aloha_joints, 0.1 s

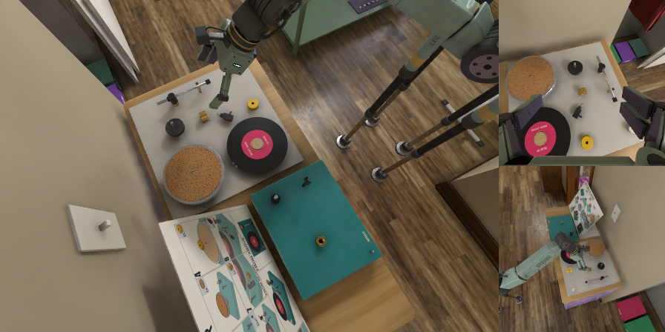R joints 78 102 -73 83 -102 80 37, 795 -396 176, 50 -30 -81, -51 -86 1, 120. Torso joints 618. Base. Camera 943 -44 683, -16 -24 -96, -76 65 -4
[1.366, 1.776, -1.278, 1.452, -1.779, 1.389, 0.645, 1.00, 0.618, 0.000, 0.000, 0.000]

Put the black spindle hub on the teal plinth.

[1.254, 1.777, -1.320, 1.322, -1.822, 1.357, 0.673, 1.00, 0.618, 0.000, 0.000, 0.000]
